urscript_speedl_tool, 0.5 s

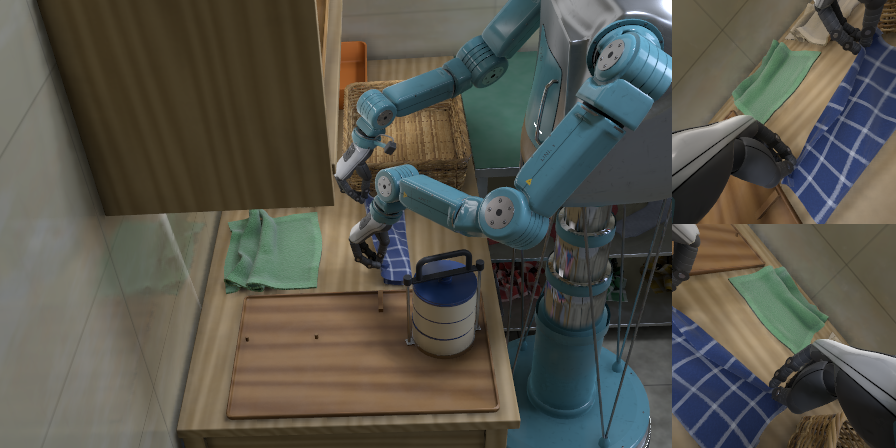R -26 1160 1533, 27 96 3, -95 28 -12, 0, tips 16 43 123, 26 51 125, 3 51 125. L 5 1169 1314, 27 96 -4, 95 -27 -15, 0, tips 15 -48 121, 22 -53 124, 4 -51 122. Base. Camera 1221, -5 63 78, 100 7 0

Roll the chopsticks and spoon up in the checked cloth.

speedl(in_tool([-0.005, 0.041, 0.039, 0.08, 0.00, 0.00]), a=5) # right
rq_move(255) # right
set_thumb([0.000, 0.000, 0.000]) # right
set_index([0.000, 0.000, 0.000]) # right
set_middle([0.000, 0.000, 0.000]) # right
speedl(in_tool([-0.002, -0.032, 0.023, -0.07, 0.01, 0.00]), a=5) # left
rq_move(255) # left
set_thumb([0.000, 0.000, 0.000]) # left
set_index([0.000, 0.000, 0.000]) # left
set_middle([0.000, 0.000, 0.000]) # left
set_base([0.000, 0.000, 0.000])
